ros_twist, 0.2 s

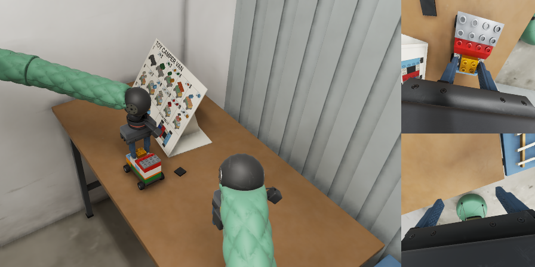R 732 -105 255, 0 0 -100, 0 -100 0, 110. L 701 407 102, 0 0 -100, -99 -17 0, 41. Base. Camera 407 -499 993, 38 66 -65, 89 -46 5

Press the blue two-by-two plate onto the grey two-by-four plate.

right_twist: {linear: {x: 0.000, y: 0.000, z: 0.000}, angular: {x: 0.00, y: 0.00, z: 0.00}}
right_gripper: {position: 0.110}
left_twist: {linear: {x: 0.000, y: 0.006, z: 0.060}, angular: {x: 0.00, y: 0.00, z: 0.00}}
left_gripper: {position: 0.045}
cmd_vel: {linear: {x: 0.000, y: 0.000}, angular: {z: 0.00}}
